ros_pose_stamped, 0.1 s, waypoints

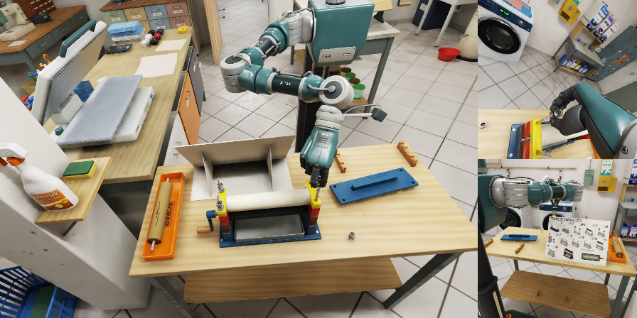R 658 -151 1113, 5 -2 -100, 89 -44 6, 9, tips 14 35 124, 24 57 125, 6 60 125, -10 43 56, -22 41 51. Base. Camera 1078 -307 1630, -70 -8 -71, -2 99 -10
pose: {position: {x: 0.6578, y: -0.1506, z: 1.1127}, orientation: {x: 0.849, y: 0.527, z: 0.017, w: 0.024}}
gripper: {position: 0.0089}
thumb: {thumb_x: 0.0145, thumb_y: 0.0349, thumb_z: 0.1240}
index: {index_x: 0.0244, index_y: 0.0570, index_z: 0.1253}
middle: {middle_x: 0.0063, middle_y: 0.0605, middle_z: 0.1249}
ring: {ring_x: -0.0101, ring_y: 0.0427, ring_z: 0.0560}
little: {little_x: -0.0218, little_y: 0.0415, little_z: 0.0508}
base: {forward: 0.0000, left: 0.0000, turn_left: 0.000}

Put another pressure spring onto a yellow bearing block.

pose: {position: {x: 0.6537, y: -0.1447, z: 1.1047}, orientation: {x: 0.849, y: 0.528, z: 0.014, w: 0.023}}
gripper: {position: 0.0000}
thumb: {thumb_x: 0.0168, thumb_y: 0.0520, thumb_z: 0.1174}
index: {index_x: 0.0218, index_y: 0.0476, index_z: 0.1216}
middle: {middle_x: 0.0059, middle_y: 0.0517, middle_z: 0.1211}
ring: {ring_x: -0.0096, ring_y: 0.0414, ring_z: 0.0570}
little: {little_x: -0.0214, little_y: 0.0415, little_z: 0.0508}
base: {forward: 0.0000, left: -0.0004, turn_left: 0.000}
